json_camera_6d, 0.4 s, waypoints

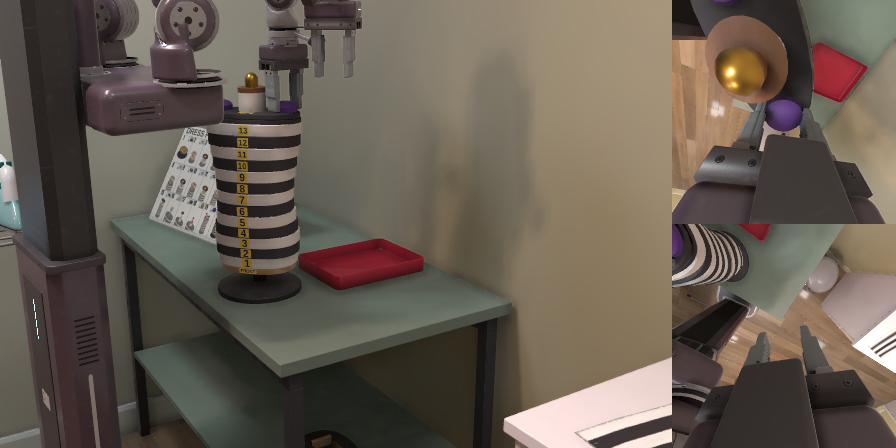R -4 -281 1441, 2 96 29, 96 7 -27, 45. L -107 -251 1648, 1 96 29, 73 -20 65, 49. Base. Camera 1366, -1 -96 -28
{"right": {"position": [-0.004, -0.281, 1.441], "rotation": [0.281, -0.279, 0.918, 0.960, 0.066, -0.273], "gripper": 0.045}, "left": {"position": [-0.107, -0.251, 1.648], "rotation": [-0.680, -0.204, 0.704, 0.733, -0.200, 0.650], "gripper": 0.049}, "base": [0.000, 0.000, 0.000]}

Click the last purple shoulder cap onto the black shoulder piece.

{"right": {"position": [-0.004, -0.281, 1.441], "rotation": [0.281, -0.279, 0.918, 0.960, 0.066, -0.274], "gripper": 0.045}, "left": {"position": [-0.107, -0.244, 1.651], "rotation": [-0.680, -0.208, 0.703, 0.733, -0.200, 0.650], "gripper": 0.040}, "base": [0.000, 0.000, 0.000]}
